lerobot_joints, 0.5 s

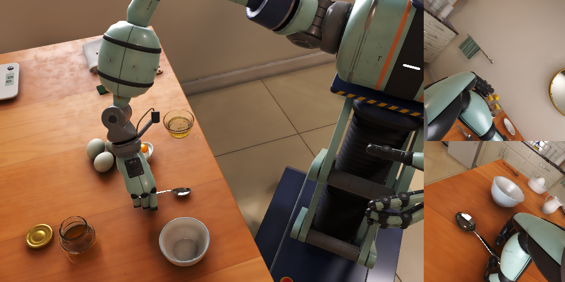R joints -41 131 -13 98 20 28 71, 457 -451 758, -7 -3 -100, 68 73 -7, 12, tips 17 28 107, 17 66 108, 6 44 74, -10 40 66. L joints 36 16 -27 144 27 -75 105, 445 -18 1071, 19 -97 -14, -98 -19 -3, 96, tips 15 12 123, 21 -106 124, 4 -106 125, -13 -107 122. Torso joints 276. Camera 885 -87 1560, -61 -28 -74, -42 91 0
{"right_j1.pos": -40.6, "right_j2.pos": 130.9, "right_j3.pos": -13.3, "right_j4.pos": 98.1, "right_j5.pos": 19.6, "right_j6.pos": 28.5, "right_j7.pos": 70.9, "right_grip.pos": 12, "right_thumb_x.pos": 17.4, "right_thumb_y.pos": 28.2, "right_thumb_z.pos": 106.6, "right_index_x.pos": 17.2, "right_index_y.pos": 66.4, "right_index_z.pos": 108.4, "right_middle_x.pos": 6.4, "right_middle_y.pos": 43.8, "right_middle_z.pos": 74.1, "right_ring_x.pos": -10.1, "right_ring_y.pos": 40.1, "right_ring_z.pos": 65.7, "left_j1.pos": 36.0, "left_j2.pos": 16.2, "left_j3.pos": -27.3, "left_j4.pos": 144.1, "left_j5.pos": 26.7, "left_j6.pos": -75.1, "left_j7.pos": 104.8, "left_grip.pos": 100, "left_thumb_x.pos": 15.0, "left_thumb_y.pos": 12.0, "left_thumb_z.pos": 123.1, "left_index_x.pos": 21.1, "left_index_y.pos": -105.6, "left_index_z.pos": 124.2, "left_middle_x.pos": 4.0, "left_middle_y.pos": -106.2, "left_middle_z.pos": 125.3, "left_ring_x.pos": -12.6, "left_ring_y.pos": -106.9, "left_ring_z.pos": 121.5, "t1.pos": 276.3}

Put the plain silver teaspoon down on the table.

{"right_j1.pos": -37.9, "right_j2.pos": 132.3, "right_j3.pos": -15.3, "right_j4.pos": 99.1, "right_j5.pos": 19.5, "right_j6.pos": 29.5, "right_j7.pos": 71.9, "right_grip.pos": 12, "right_thumb_x.pos": 17.7, "right_thumb_y.pos": 27.4, "right_thumb_z.pos": 106.5, "right_index_x.pos": 17.1, "right_index_y.pos": 65.0, "right_index_z.pos": 108.8, "right_middle_x.pos": 6.4, "right_middle_y.pos": 43.9, "right_middle_z.pos": 74.2, "right_ring_x.pos": -10.1, "right_ring_y.pos": 40.1, "right_ring_z.pos": 65.8, "left_j1.pos": 36.0, "left_j2.pos": 16.2, "left_j3.pos": -27.2, "left_j4.pos": 144.1, "left_j5.pos": 26.7, "left_j6.pos": -75.1, "left_j7.pos": 104.8, "left_grip.pos": 100, "left_thumb_x.pos": 15.0, "left_thumb_y.pos": 11.9, "left_thumb_z.pos": 123.1, "left_index_x.pos": 21.1, "left_index_y.pos": -105.6, "left_index_z.pos": 124.2, "left_middle_x.pos": 4.0, "left_middle_y.pos": -106.2, "left_middle_z.pos": 125.3, "left_ring_x.pos": -12.6, "left_ring_y.pos": -106.9, "left_ring_z.pos": 121.5, "t1.pos": 276.3}
